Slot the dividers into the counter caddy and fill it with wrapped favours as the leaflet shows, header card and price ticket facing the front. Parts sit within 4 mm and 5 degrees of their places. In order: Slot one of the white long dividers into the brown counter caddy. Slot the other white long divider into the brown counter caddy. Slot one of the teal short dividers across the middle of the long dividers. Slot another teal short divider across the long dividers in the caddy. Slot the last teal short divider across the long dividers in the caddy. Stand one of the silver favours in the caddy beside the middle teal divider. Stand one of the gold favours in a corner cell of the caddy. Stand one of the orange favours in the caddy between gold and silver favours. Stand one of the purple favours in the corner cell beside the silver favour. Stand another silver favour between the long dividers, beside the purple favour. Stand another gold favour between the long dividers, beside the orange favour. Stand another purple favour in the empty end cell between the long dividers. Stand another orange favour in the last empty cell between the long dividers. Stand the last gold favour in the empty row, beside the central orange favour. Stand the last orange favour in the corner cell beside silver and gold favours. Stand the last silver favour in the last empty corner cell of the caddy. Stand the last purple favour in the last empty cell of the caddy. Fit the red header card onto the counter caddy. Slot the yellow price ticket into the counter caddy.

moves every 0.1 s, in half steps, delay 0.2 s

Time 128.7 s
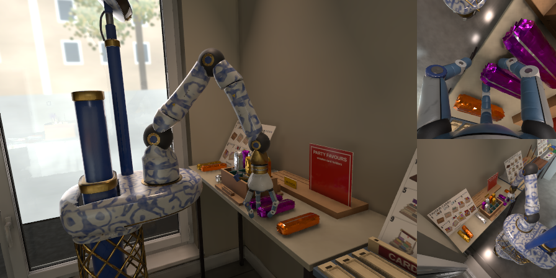C510 R542605459501600501589499546054t500461647i529516648m471516648e503472475

R500402500
R499390498
R500386500
R499388507
R498392523501502502500
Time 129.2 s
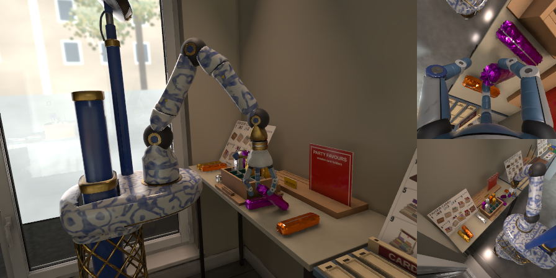C510 R542579459502600501589498546054t500461647i529516648m471516648e486461479

R493408550501504502500
R491426578501506502500
R490440594501506502500
R488450599501506502500
R488462599501506502500
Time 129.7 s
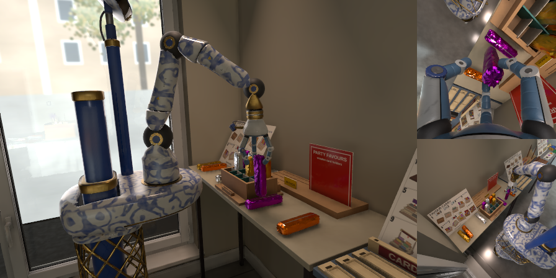C510 R540557474501600501590498543054t500461647i529516648m471516648e469455483

R488470599501506502500
R491480587501506502500
R493488568
R494494538
hold
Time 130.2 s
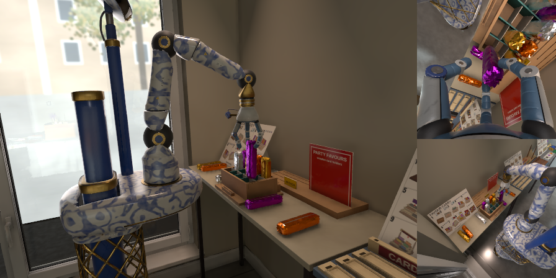C510 R537550497501600500592499538054t500461647i529516648m471515648e463454486

hold
R502500499
hold
hold
hold
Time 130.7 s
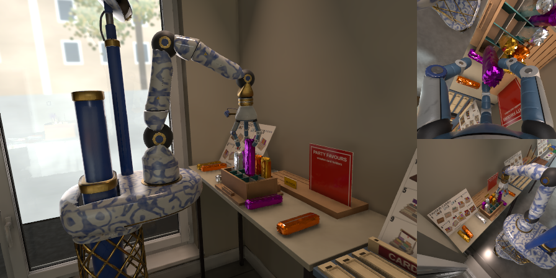C510 R537550498500600501592499538054t500461647i529516648m471515648e463454486

R511500504500502500500
R522500509
R528500511
R525502510502500499500
R522506509
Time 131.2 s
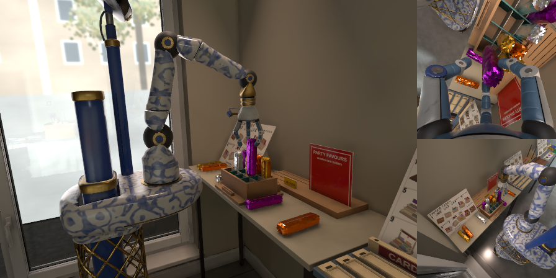C510 R541550500500600501593500537054t500461647i529516648m471515648e467454487

R520514508
R514522506
R505528502
R500538500
R496546500501500497500
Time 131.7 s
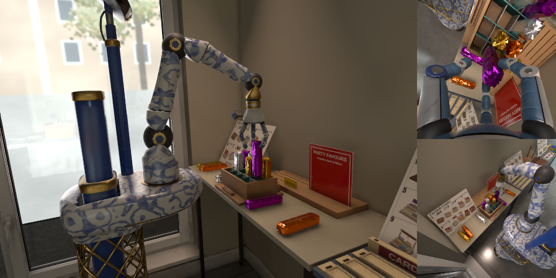C510 R545554502500600502593499537054t500461647i529516648m471515648e472456488

R496550500
R495544498502500495500
R497526499
R497508499
R498500501500500500500
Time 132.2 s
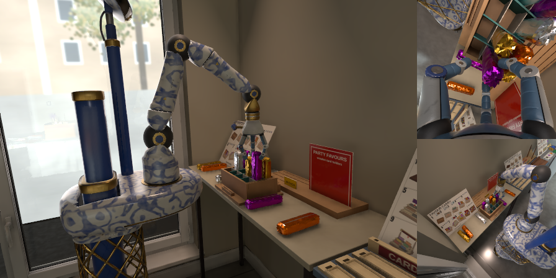C510 R544565501503600503593496537054t500461647i529516648m471515648e476457489

R500500500
Ri497499499m504499499
Ri499500500m501500500
R497500499t500499500i500501500m499500500
Rt500498500i501501500m499501500
R496494497t500497500i502501500m498501500
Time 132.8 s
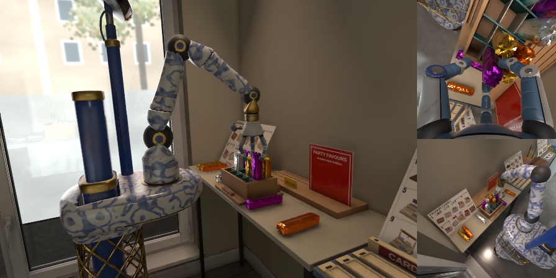C510 R544565502503600503593496537055t500461647i530516648m471515648e476457489

R497474499t500497500i502501500m498502500
R497458495i504503499m496503499
R500468473t500500499i504503499m496504499
R505490446t500502500m498503499
R512518423499498503500t500503500i501501499m499501499
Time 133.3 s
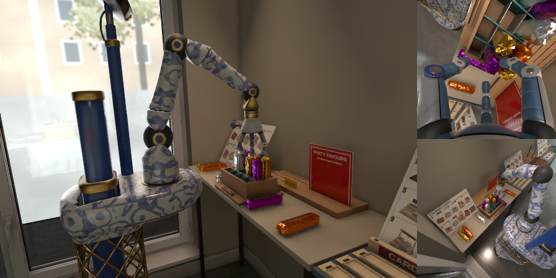C510 R543560500503600503593496537062t500458647i533518648m467518648e472456488

R512538410
R512548405498498501500
R509550404t500501500
R510550402498498501500
R511550404m501500500
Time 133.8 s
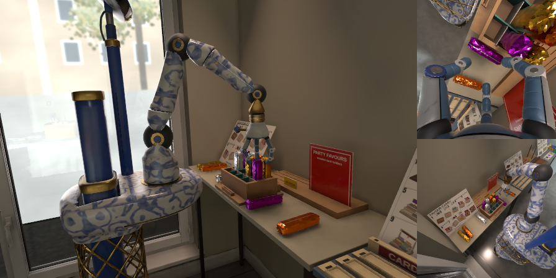C510 R546567479502600502592498539063t500461647i534519646m466519647e480458484

R512550405497498499500
R509550404497498499500
R511550404497498499500i499500500
R511552404
R512552405497498499500
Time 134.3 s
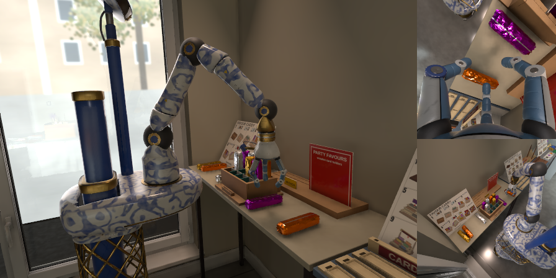C510 R549580454501600502591499540062t500461647i534519646m466519647e493465475

R510550411
R507546428497498499500
R505542451
R503524479
R502508495
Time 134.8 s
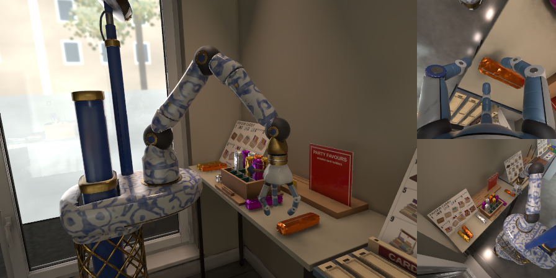C510 R551594431501600501591499542062t500461647i534519646m466519647e503475463

hold
hold
R500500500
hold
hold
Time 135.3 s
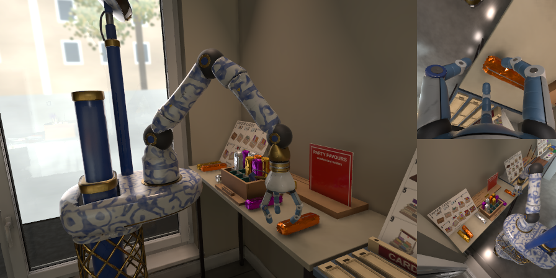C510 R551596430501600500591499542062t500461647i534519646m466519647e504475462

R504516503
R506530504
R505536502
R503532501
R500528500
R500524500
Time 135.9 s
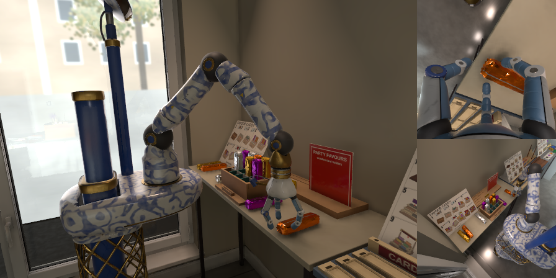C510 R552603430501600500591499542062t500461647i534519646m466519647e507479461

R499514498
hold
R498500501
hold
Ri496498501m504498501
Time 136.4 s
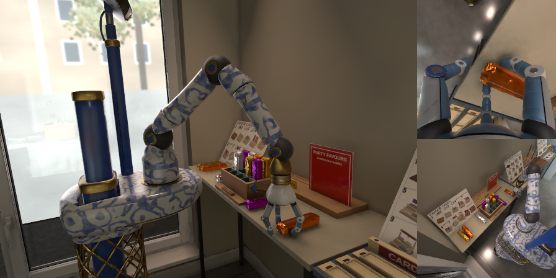C510 R552606430501600500591499542062t500461647i534519646m466519647e509481460

Ri497499501m503498501
Ri497498501m503498501
Ri496498500m504498500
Ri496497500m505497500
Ri495497500
Rm505498499
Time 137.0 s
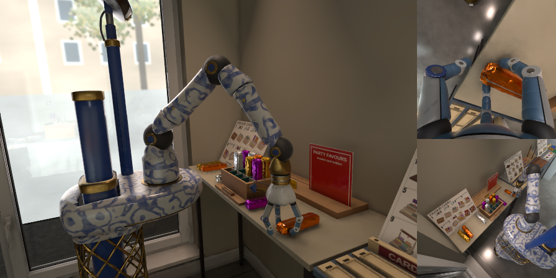C510 R552606430501600500591499542056t500461647i530517648m470517648e509481460

hold
Ri496499499
hold
hold
R500478500i496500499
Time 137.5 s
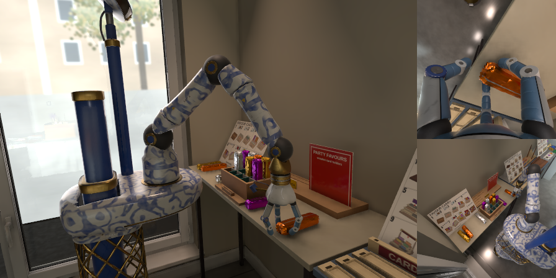C510 R552606430501600500591499542054t500461647i529516648m471516648e508481460

R500452500
R500422500
R500402500
R500390500
R499386503501500502500
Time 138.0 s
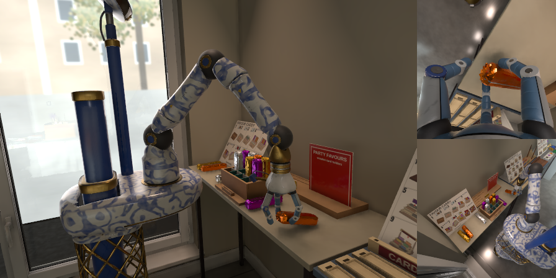C510 R552591430501600500591499542054t500461647i529516648m471516648e502473463

R496390511
R492396524
R482420555
R472444585501502502500
R466464601
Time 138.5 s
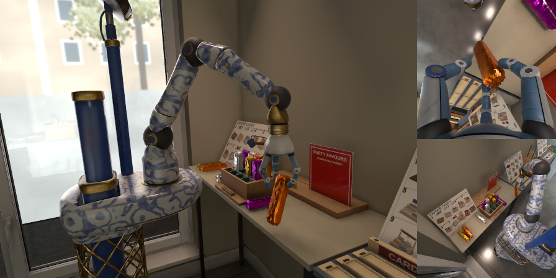C510 R550565436501600500591499542054t500461647i529516648m471515648e487462471

R465472606
R465474606
R465474608501502502500
R465474606
R465476608
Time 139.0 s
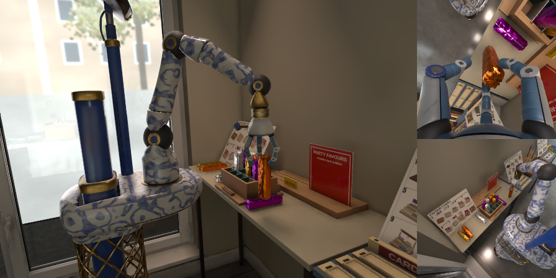C510 R541556463501600500591499540054t500461647i529516648m471515648e471455480

R466478605
R466482601503502501500
R467488598
R468492595
R469494593
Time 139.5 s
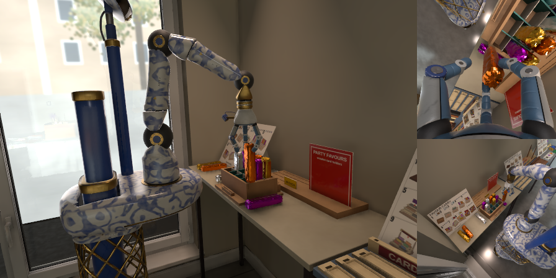C510 R532551489501600500592499539054t500461647i529516648m471515648e459453484

R468496591501502502500
R468496591
R470494590
R474494579
R479496563
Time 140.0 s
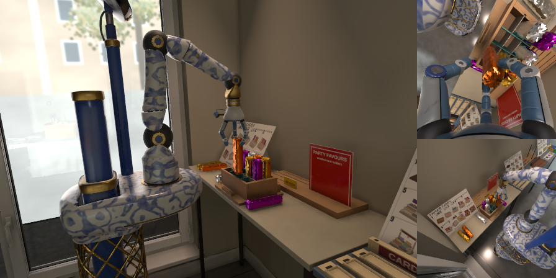C510 R524550513501600499592500538054t500461647i529516648m471515648e455453486

R489498537
R495500513
R499500503
hold
hold
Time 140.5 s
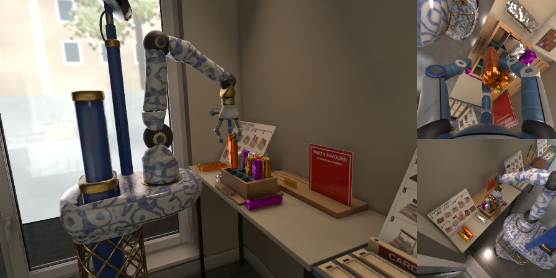C510 R521550522500600500592500538054t500461647i529516648m471515648e456453487

hold
R512500503
R524500508
R530502512
R530502512502502499500
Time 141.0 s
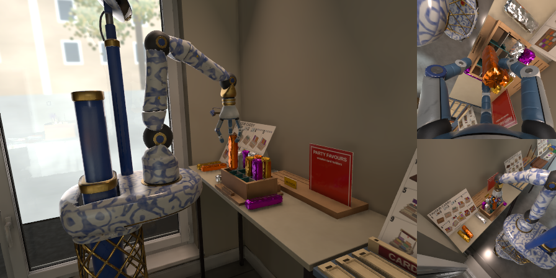C510 R524550523500600500592500538054t500461647i529516648m471515648e458453488

R530500512
R529500510
R529504510
R528508511
R520518508
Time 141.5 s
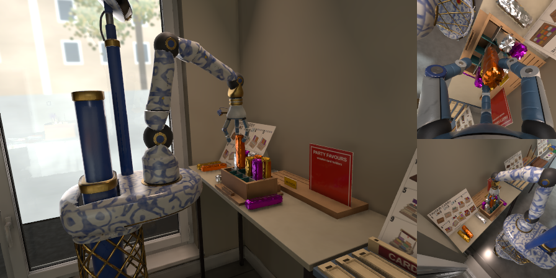C510 R531550526500600501593500537054t500461647i529516648m471515648e466454490

R511528504
R503538501
R497544499502500499500
R496550500503500496500
R495550498502500495500
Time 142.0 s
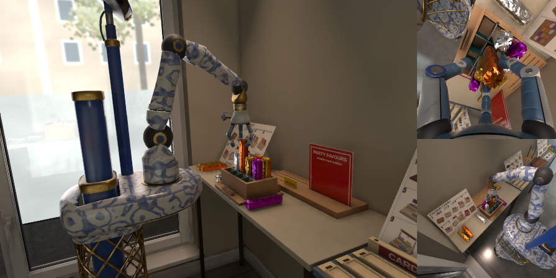C510 R534558527500600501593499537054t500461647i529516648m471515648e472456492

R496532500
hold
R500500500
hold
Ri497500499m503500499
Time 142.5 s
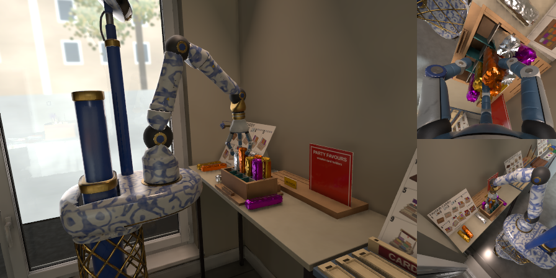C510 R533565527502600502593497537054t500461647i529516648m471515648e474456493

R499500498i499500500m501500500
R497500499t500499500i501500500m499500500
R497498499t500498500i501501500m499501500
R497494499t500497500i502501500m498501500
R497476499t500497500i502502500m498502500
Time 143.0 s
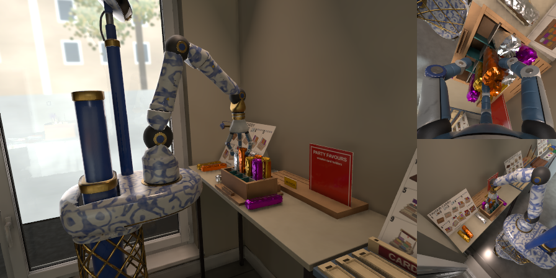C510 R533565527502600502593497537056t500460647i531517648m470516648e473456493

R496458502i504503499m496503499
R487458520t500501500
R473474542500502500500t500502500
R461498566498504501500t500503500i500501500
R451518579499504503500m500501500
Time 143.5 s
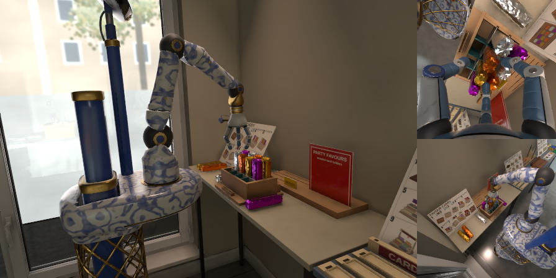C510 R530558531503600502593497537064t500459647i534520647m466519647e468455492

R447528588501504502500i499500500
R447530588
R445532589500504500500
R447534588501504502500
R448536585501504502500
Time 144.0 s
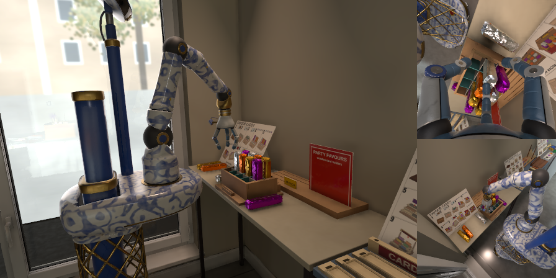C510 R517564553502600501594498533063t500461647i534520647m466520647e472457500

R448538585502504499500
R446538586502504499500
R448538585503504501500
R448538585
R449538587501502502500
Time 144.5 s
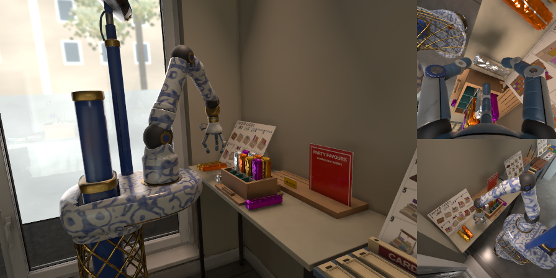C510 R503574576501600501595498530063t500461647i534520647m466520647e477463515

R448538585500504500500
R448538585502504499500
R448538585503504501500
R450538586503504501500
R450540586
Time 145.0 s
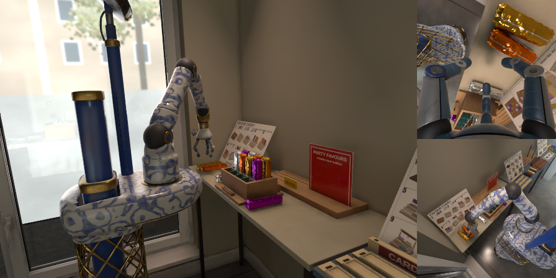C510 R489584598501600500596499526063t500461647i534520647m466520647e476474533

R451538582502504499500
R460538564
R476536543
R490522520
hold
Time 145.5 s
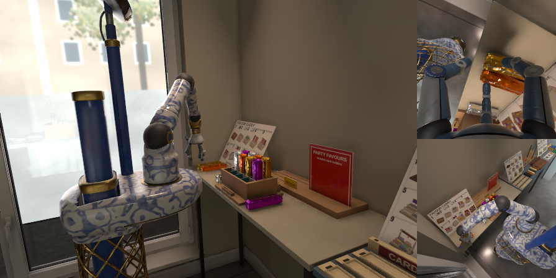C510 R477595616501600500597499524063t500461647i534520647m466520647e472488548

hold
hold
hold
R500500500
R502502499
R503518501
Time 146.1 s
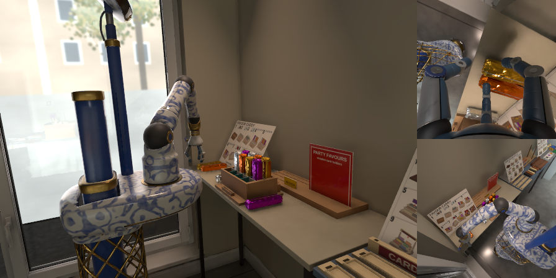C510 R477596617501600501597499524063t500461647i534520647m466520647e472488549

R504532500
R501536506501502502500
R496532511
R494528514500500500500
R494522514
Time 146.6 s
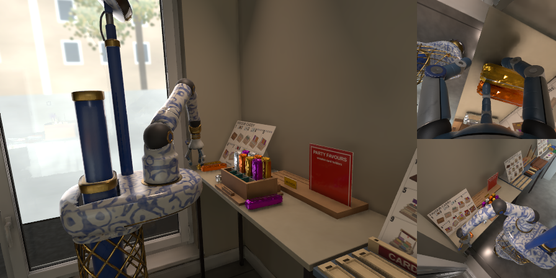C510 R477603619500600501597500523063t500461647i534520647m466520647e473493552

R495512509
hold
R500500500
hold
Ri496497500m504498500
Rm503498501
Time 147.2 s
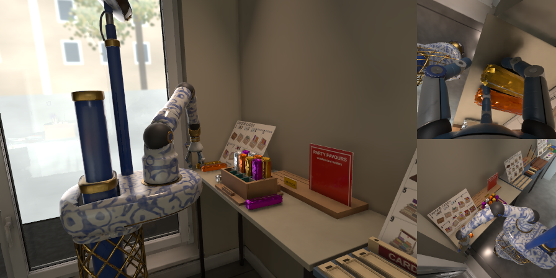C510 R476606620500600501597500523063t500461647i534520647m466520647e472496554

Rm503498501
Ri496498500m504498500
Ri496498500m505497500
Ri496498500
Ri496498500m505497499
Ri495498500
